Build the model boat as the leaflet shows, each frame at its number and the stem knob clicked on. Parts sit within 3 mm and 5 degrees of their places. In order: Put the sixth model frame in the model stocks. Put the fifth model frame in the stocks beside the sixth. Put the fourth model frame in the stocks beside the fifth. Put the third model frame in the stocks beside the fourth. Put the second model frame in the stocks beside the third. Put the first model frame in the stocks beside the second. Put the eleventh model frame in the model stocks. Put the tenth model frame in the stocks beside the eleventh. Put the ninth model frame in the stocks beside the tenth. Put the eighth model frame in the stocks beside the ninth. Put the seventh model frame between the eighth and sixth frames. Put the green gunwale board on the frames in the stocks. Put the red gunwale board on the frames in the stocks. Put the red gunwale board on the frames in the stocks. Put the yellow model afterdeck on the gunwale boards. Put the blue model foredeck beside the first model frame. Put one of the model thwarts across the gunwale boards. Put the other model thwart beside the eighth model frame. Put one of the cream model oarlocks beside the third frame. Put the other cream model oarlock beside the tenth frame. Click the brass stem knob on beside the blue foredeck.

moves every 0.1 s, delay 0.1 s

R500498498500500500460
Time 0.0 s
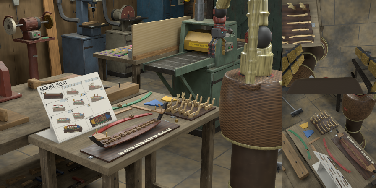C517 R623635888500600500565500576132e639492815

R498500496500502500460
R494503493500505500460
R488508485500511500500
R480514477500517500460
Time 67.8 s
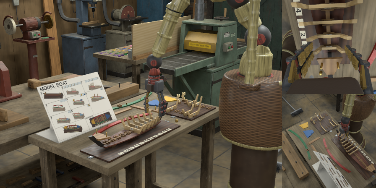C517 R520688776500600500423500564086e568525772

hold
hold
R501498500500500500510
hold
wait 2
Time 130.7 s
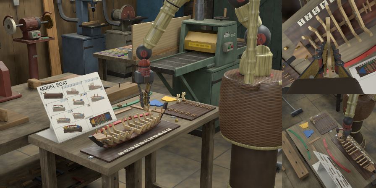C517 R505674768500600501407501464008e570520767

R476504457499481500500
R476505457499482501500
R477509457499482501500
R477513457499482501500
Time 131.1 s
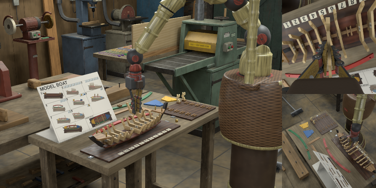C517 R494677749500600501421501439008e564527756

R479518462499484501500
R485524472499488501500
R492524484499493501500
R498519495500497501500
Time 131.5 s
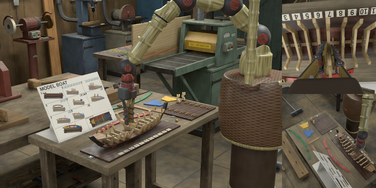C517 R486686734501600501435501424008e557538747

R501510500
hold
hold
R501498500
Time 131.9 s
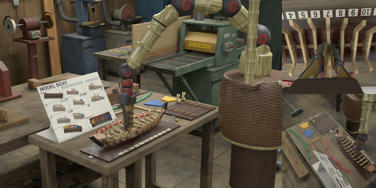C517 R485690734500600501436500423008e555543746

R501499500
R502500500499500500500
R502501501498500501500
R502502501498500502500
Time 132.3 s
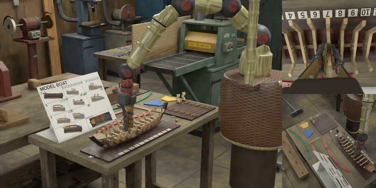C517 R485691733500600500436500423008e555543746

R502503500
R502503500
R502503500
R501503500
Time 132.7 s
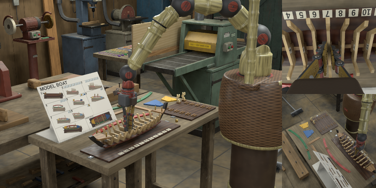C517 R485693734498600498436498423008e555544747

R501504500
hold
hold
R502499501
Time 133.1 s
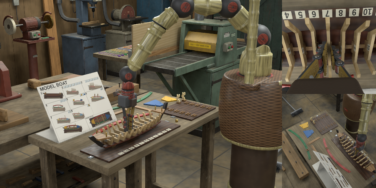C517 R485694733498600498436498423008e554545747

hold
hold
R502499500500500500515
hold
hold
